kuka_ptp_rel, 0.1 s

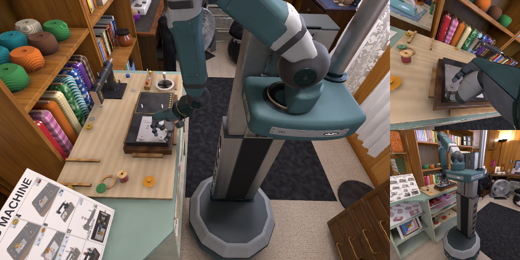R joints 101 47 142 -49 22, 24 -386 974, 19 -14 -97, -47 -88 3, 17, tips 15 24 124, 16 69 126, 6 44 74. Torso joints 838. Base. Camera 545 -262 1606, -66 1 -75, -2 100 2

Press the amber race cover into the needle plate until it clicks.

PTP_REL {A1 -1.24, A2 -0.25, A3 -0.30, A4 0.91, A5 -1.09}
GRIP(17.5)
